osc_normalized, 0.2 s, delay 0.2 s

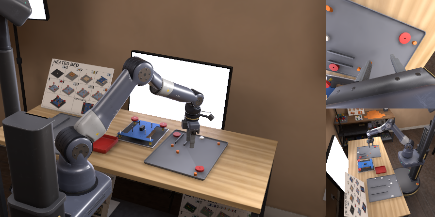R 533 -306 97, 0 1 -100, -85 -53 -1, 56. Base. Camera -966 -744 976, 85 33 -42, 37 -93 3

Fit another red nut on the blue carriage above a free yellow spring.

[-0.164, -0.165, -0.064, 0.003, -0.003, 0.154, -0.01, 0.000, 0.000, 0.000]
